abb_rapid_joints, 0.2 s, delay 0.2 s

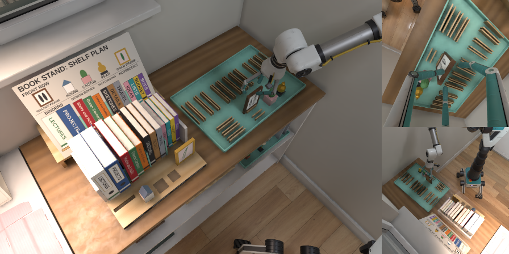R joints 52 112 -81 127 70 -54 65, 318 -616 132, 17 -14 -97, 75 -63 22, 55, tips 0 -9 200, 41 23 199, -40 23 200. Torso joints 405. Base. Camera 456 120 1007, 9 -51 -85, -99 -17 0
MoveAbsJ [52.0,111.6,-81.2,126.7,70.1,-53.8,65.5], vmax, fine, tool0;
g_MoveTo 55.3;
Set_thumb [0.0,-8.9,199.6];
Set_index [40.6,23.4,199.3];
Set_middle [-40.2,23.3,199.5];
Set_torso [404.5];
Set_base [0.0,0.0,0.0];

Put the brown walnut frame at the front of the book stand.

MoveAbsJ [51.0,110.4,-83.3,126.0,67.4,-51.5,67.2], vmax, fine, tool0;
g_MoveTo 56.0;
Set_thumb [0.0,-8.8,199.6];
Set_index [40.6,23.0,199.3];
Set_middle [-40.6,23.4,199.6];
Set_base [0.0,-0.1,0.0];
